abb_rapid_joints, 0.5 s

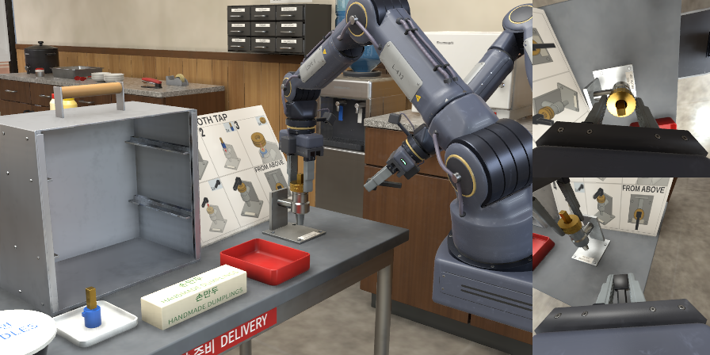R joints 34 42 40 131 28 -32 106, 481 -125 108, 67 31 -68, 42 -91 0, 23. L joints -27 56 -15 69 -8 62 97, 569 39 126, 0 0 -100, -97 26 0, 50. Torso joints 467. Base. Camera -308 1131 486, 65 -72 -24, -74 -67 0
T_ROB_R: MoveAbsJ [34.1,41.5,40.4,131.1,28.2,-31.8,105.9], vmax, fine, tool0;
T_ROB_R: g_MoveTo 23.4;
T_ROB_L: MoveAbsJ [-27.3,56.5,-14.8,69.3,-7.8,61.5,97.4], vmax, fine, tool0;
T_ROB_L: g_MoveTo 49.6;
Set_torso [467.5];
Set_base [0.0,0.0,0.0];

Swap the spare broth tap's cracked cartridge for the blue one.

T_ROB_R: MoveAbsJ [34.1,41.6,40.4,131.0,28.3,-31.8,105.9], vmax, fine, tool0;
T_ROB_R: g_MoveTo 0.0;
T_ROB_L: MoveAbsJ [-32.1,57.8,-24.2,68.8,1.3,62.2,137.8], vmax, fine, tool0;
T_ROB_L: g_MoveTo 39.7;
Set_base [0.0,0.1,0.0];
